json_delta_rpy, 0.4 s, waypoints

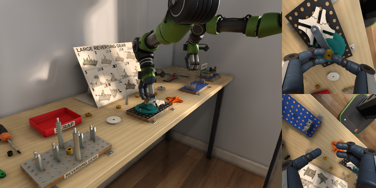R 373 -275 953, 0 0 -100, -69 72 0, 33, tips 0 -26 129, 12 24 130, -12 24 130. L 424 35 861, 1 0 -100, -83 56 -1, 13, tips 0 14 126, 12 -17 131, -12 -15 130. Base. Camera -19 660 1177, 57 -75 -35, -79 -61 2

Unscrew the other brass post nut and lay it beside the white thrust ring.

{"right": {"position": {"x": 0.1, "y": -0.2, "z": -0.1}, "thumb": {"thumb_x": 0.0, "thumb_y": -0.5, "thumb_z": 0.0}, "index": {"index_x": 0.0, "index_y": 0.1, "index_z": -0.1}, "middle": {"middle_x": 0.0, "middle_y": 0.1, "middle_z": -0.1}}, "left": {"position": {"x": -1.7, "y": -2.2, "z": -3.5}, "rotation": {"roll": 0.0, "pitch": 0.2, "yaw": 65.7}, "grip": 0.00, "thumb": {"thumb_x": 0.0, "thumb_y": -5.2, "thumb_z": -1.5}, "index": {"index_x": 0.0, "index_y": 6.5, "index_z": -3.3}, "middle": {"middle_x": 0.0, "middle_y": 3.8, "middle_z": -2.0}}, "base": {"forward": 0.0, "left": -0.2, "turn_left": 0.0}}
